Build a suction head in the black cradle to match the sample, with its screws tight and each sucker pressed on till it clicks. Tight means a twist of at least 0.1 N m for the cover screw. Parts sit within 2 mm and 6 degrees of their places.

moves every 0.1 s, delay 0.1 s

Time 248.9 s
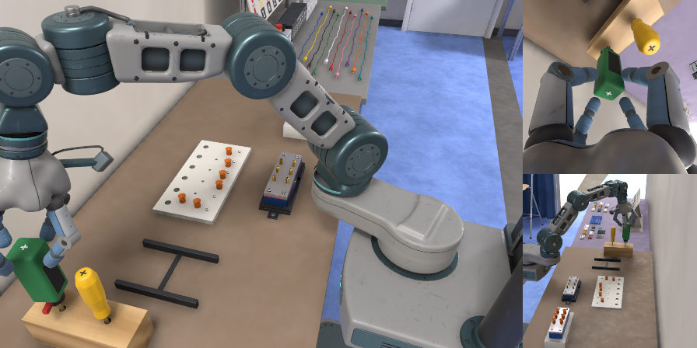C539 R419602341476596484476478406058t500462658i538500657m500538657r462500657e499551381

R500484501
hold
hold
hold
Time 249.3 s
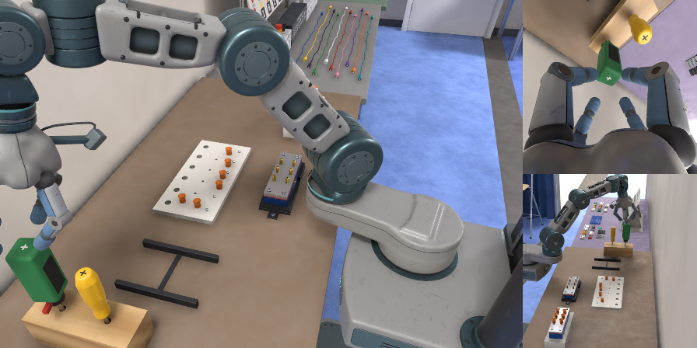C539 R419595341476596484476478406058t500462658i538500657m500538657r462500657e497549380

hold
hold
hold
R507504512500502499500t500513500i489500501m500488500r511500501
R515508525500505497500
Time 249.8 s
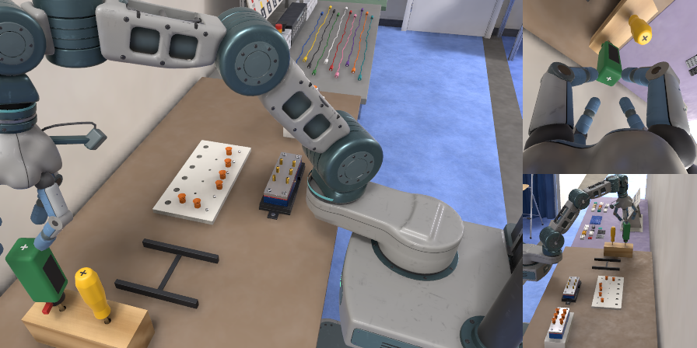C539 R420596342477596484475478406054t500464658i537500657m500536658r463500657e499549381

R523512538500507496500t500513500i489500500m500488500r511500500e524496528
R527514544500508496500m500495500
R528516546500509496500t500504500i494500500m500495500r506500500
R529515545500509495500t500504498i494500498m500495498r506500498
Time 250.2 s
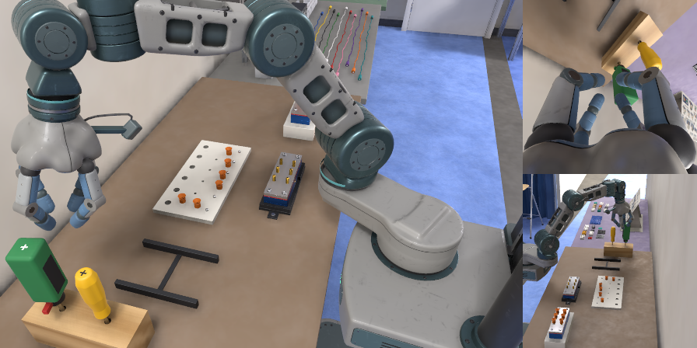C539 R430601360480597487463480409030t500477658i526500657m500525658r474500657e510546393

R528516544500509495500t500511495i484500493m500484493r516500493
R527515545501509495500t500504498i495500498m500495498r505500498
R528515546501509495500t500507498i490500496m500490496r510500496
R528515545501509496500t500494503i506500504m500507504r494500504
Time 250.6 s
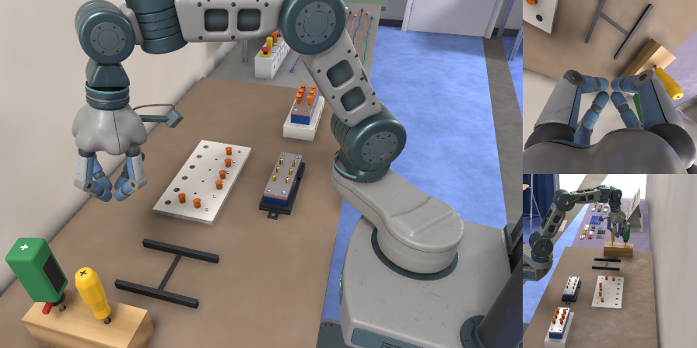C539 R442608379484598490450483415013t500484655i516500654m500516654r484500654e522542403

R528516546501509496500
R528515546501509496500
R528515545501509495500
R528515545501509495500
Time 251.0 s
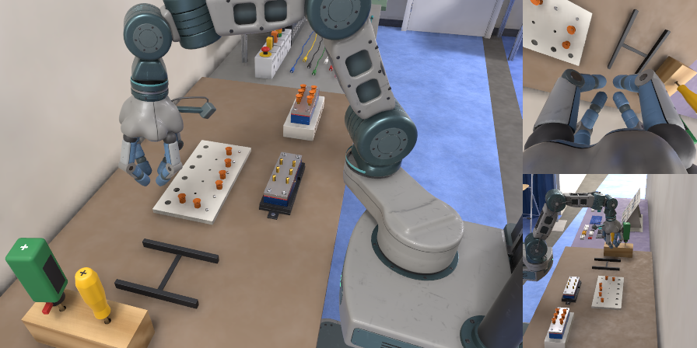C539 R452614396488599492440486422024t500478657i521500657m500521657r479500657e530540409

R527515546501509496500i501500500r499500500e519500515
R527516546502509496500e518502514
R528517545502509496500
R527519543502509496500
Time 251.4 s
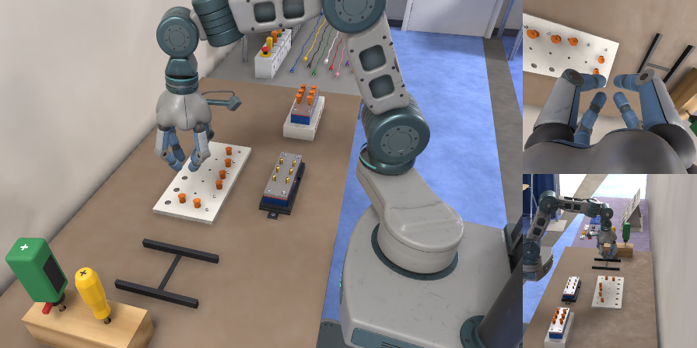C539 R464621416493600495429492430025t500478657i522500657m500522657r478500657e538540415

R524526540502509496500
R521534534502509497500
R515540524502509497500
R509541514502508497500
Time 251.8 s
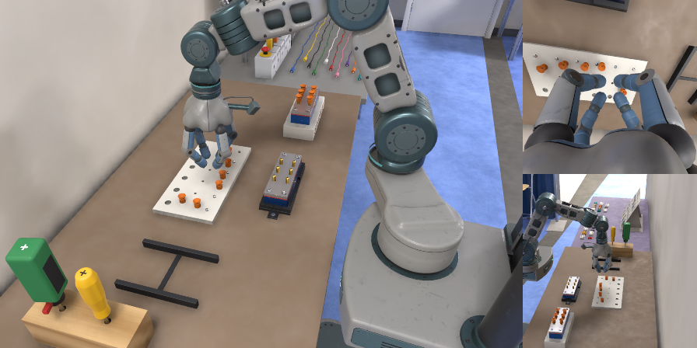C539 R475635432498600498419497441025t500478657i522500657m500522657r478500657e541542421

R503535506502506498500
R501526502501504499500
R501513500
R500504500
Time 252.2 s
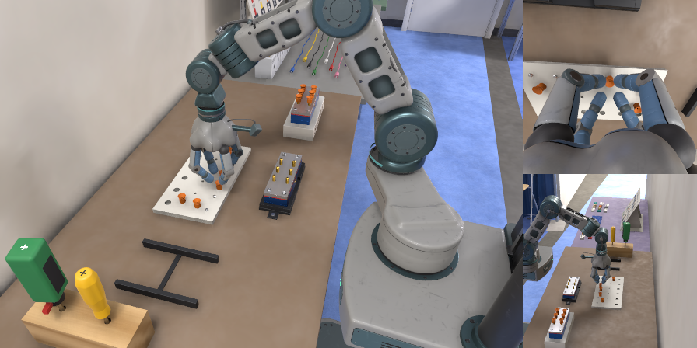C539 R476647434500600499416500446025t500478657i522500657m500522657r478500657e536545422

hold
hold
hold
R500508500
R500516500
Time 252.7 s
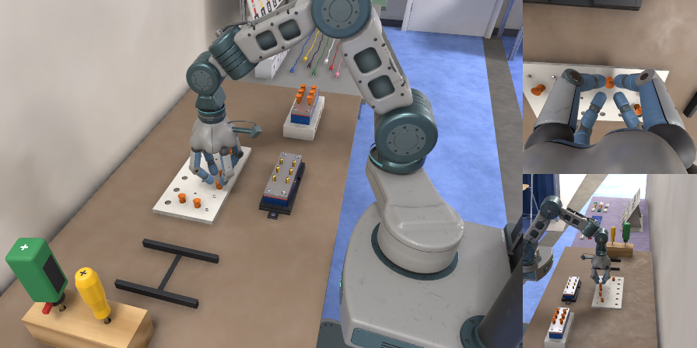C539 R475647434500600500416500446025t500478657i522500657m500522658r478500657e536545422

R500517500
R500512500
hold
hold
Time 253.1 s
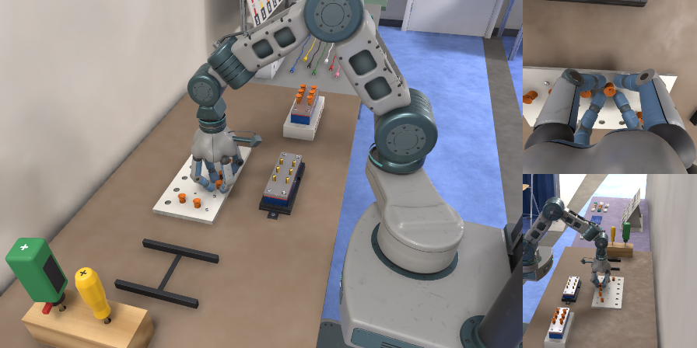C539 R475653434500600500416500446025t500478657i522500657m500522657r478500657e533546422

R500500500
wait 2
Rt500505500i495500500m500495500r505500500
hold
Rt500505500m500495500
Rt500505500i495500500m500495500r505500500
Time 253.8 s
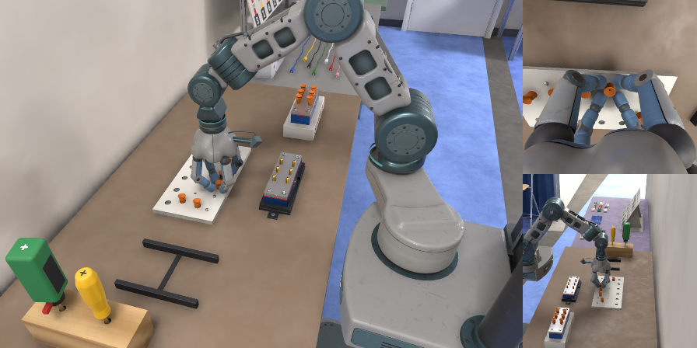C539 R475653434500600500416500446017t500482657i518500657m500518658r482500657e533546422

Rt500505500i495500500m500495500r505500500
Rt500501500i495500500m500499500r505500500
Rt500505496i492500495m500491495r508500495
Rt500511493i483500490m500482490r517500490
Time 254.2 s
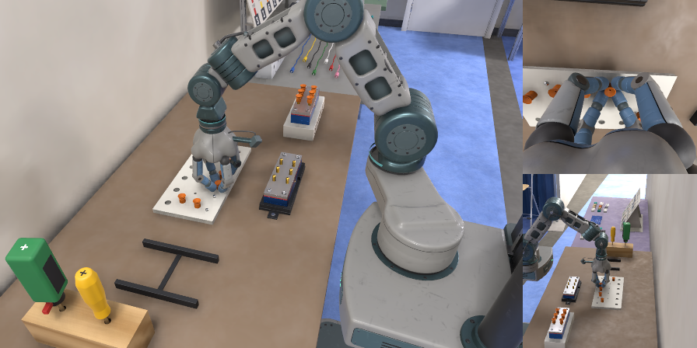C539 R475653434500600500416500446014t500484658i516500659m500517658r484500659e533546422

Rt500516490i476500484m500475484r523500484
Rt500515492i478500486m500477486r522500486
R500495500
R500487500
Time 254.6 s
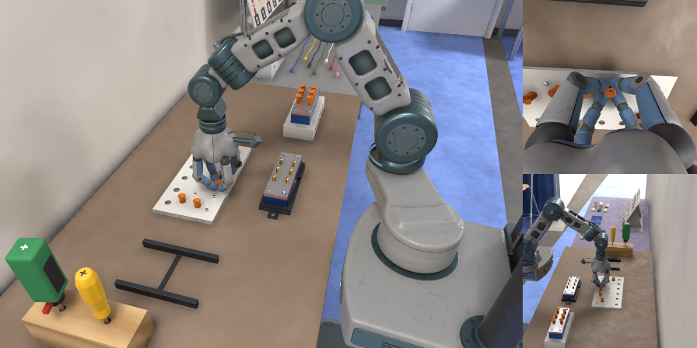C539 R475653434500600500416500446010t500486656i514500657m500515657r486500656e533546422

R506479499
R517474498500501500500
R530475496500502500500
R541480494
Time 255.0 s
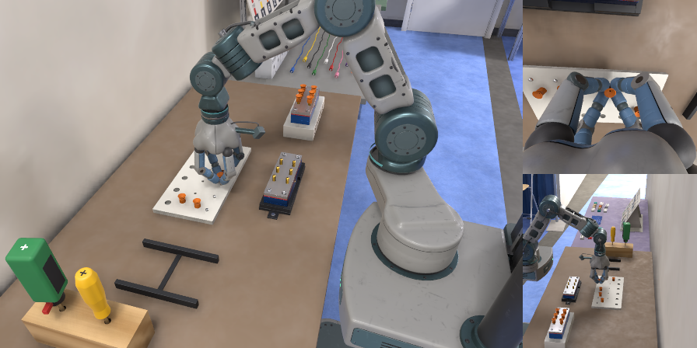C539 R480644434500600500415500447010t500486656i514500657m500515657r486500656e543541420

R547485493500502499500
R550488493
R549490494500502499500
R548493494
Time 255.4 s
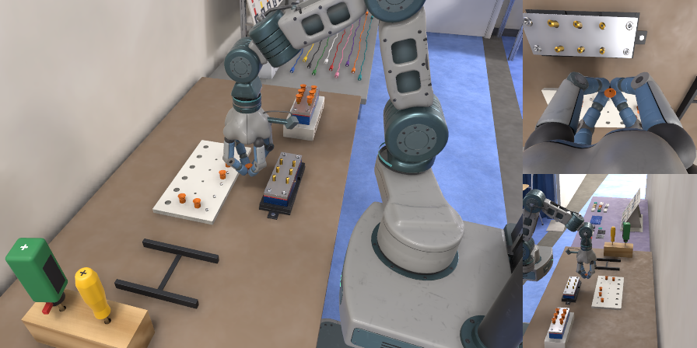C539 R497638431500600500414500449010t500486656i514500657m500515657r486500656e558536418

R541498494
R532505495499501500500
R520509497
R509510499
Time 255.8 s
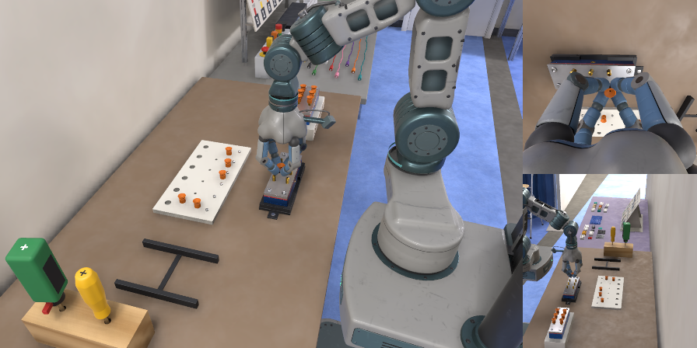C539 R515637429499600500413500451010t500486656i514500657m500515657r486500656e574534415

R503509500500500499500
R500508500
R500506500
hold
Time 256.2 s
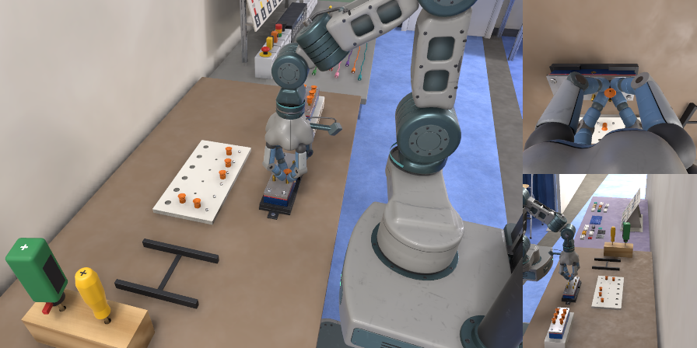C539 R517641429500600500413500451010t500486656i514500657m500515657r486500656e574534415

hold
hold
R500502500
R500504500
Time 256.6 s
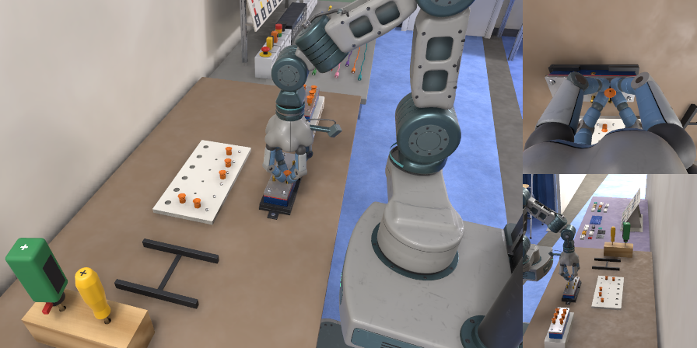C539 R517642429500600500413500451010t500486656i514500657m500515657r486500656e573534415

R500505500
R500504500t500513493
hold
hold
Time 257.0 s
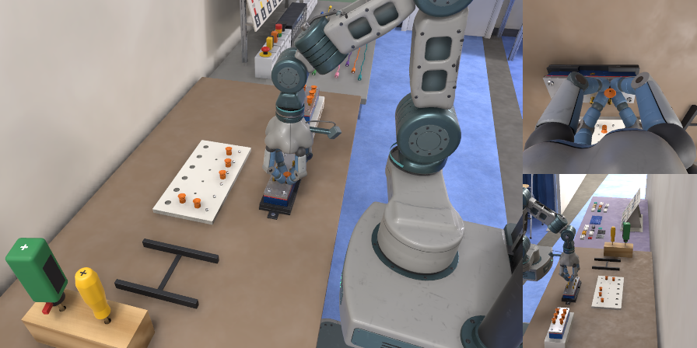C539 R517643429500600500413500451010t500486656i514500656m500514657r486500656e573534415

R500500500
R500498500
R500498500
hold
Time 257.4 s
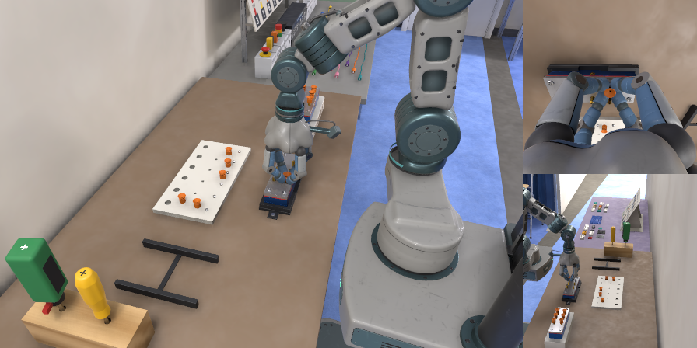C539 R517643428500600500413500451010t500486656i514500656m500515657r486500656e573534415

hold
Rt500507497i489500494m500488494r511500494
Rt500501500i499500500m500501500r501500500
Rt500498500i502500500m500502500r498500500
Rt500496500i504500500m500504500r496500500
Rt500496499i504500499
hold
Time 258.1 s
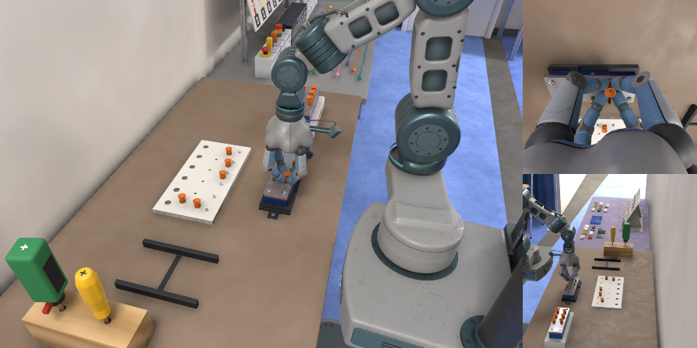C539 R517642429500600500413500451015t500483657i517500657m500517657r483500657e573534415

Rt500498500i502500500m500502500r498500500
Rt500498501i502500501m500502500r497500500
R500492501t500498501i502500501m500502500
R498479502500499500500t500498501r498500501
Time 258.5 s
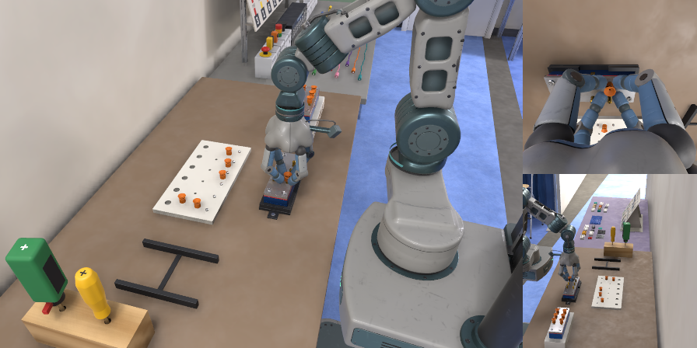C539 R517641429500600500413500451022t500479657i521500657m500520657r479500657e574534415

R490475511500497500500
R477483525500494500500m500501500
R467495536500493499500e468508514
R463503540500492499500
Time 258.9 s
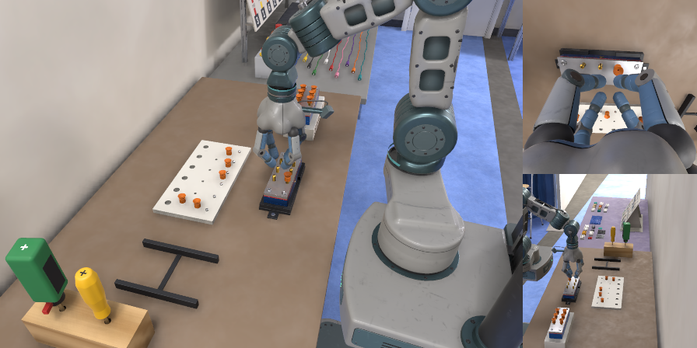C539 R508634438500600500417500445024t500478657i521500657m500521657r478500658e569535418

R465507540500492500500
R463509540501492501500
R464510540501492501500
R464509539501492501500i501500500
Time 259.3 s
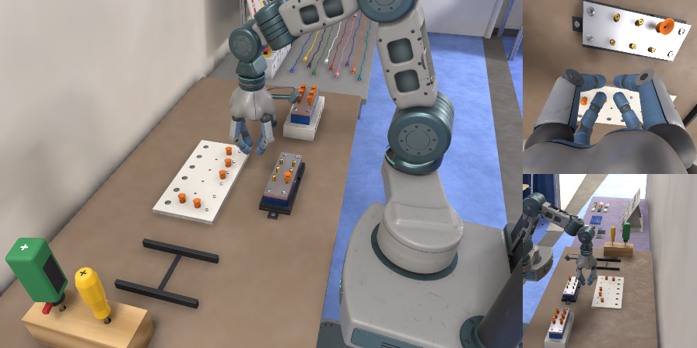C539 R495637452501600500423500437025t500478657i521500657m500522657r478500658e556539424

R466511537501493501500
R469515534501493501500
R476517526501494501500
R485519516501496500500
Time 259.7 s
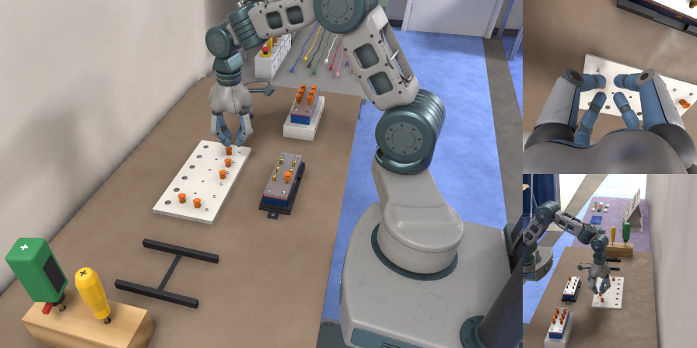C539 R481643468500600499431500428025t500478657i522500657m500522657r478500658e538549435

R493515507501498500500
hold
hold
R500500500
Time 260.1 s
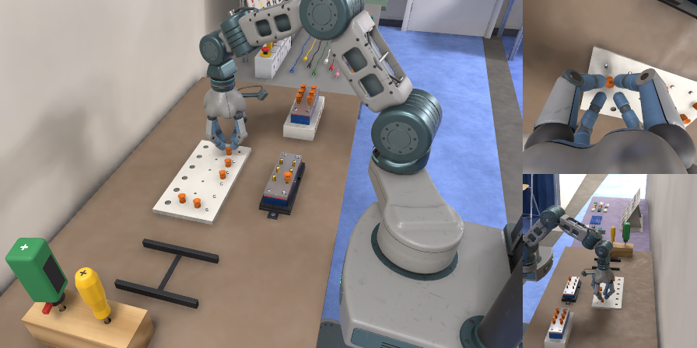C539 R479646470501600500432501427025t500478657i522500657m500522657r478500658e535551437

hold
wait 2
R500508500
R500516500
R500517500
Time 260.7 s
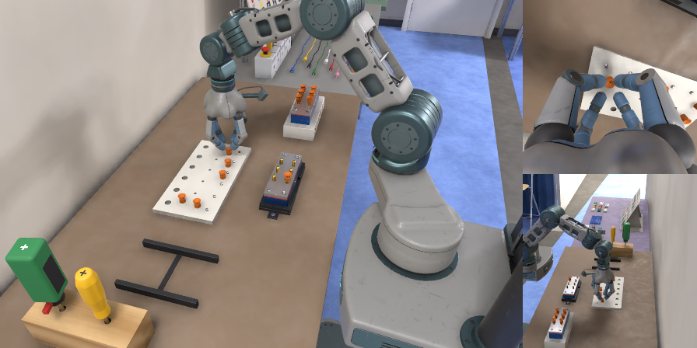C539 R479649470500600500432501427025t500478657i522500657m500522657r478500658e534552437

R500512500
R501506499
hold
hold
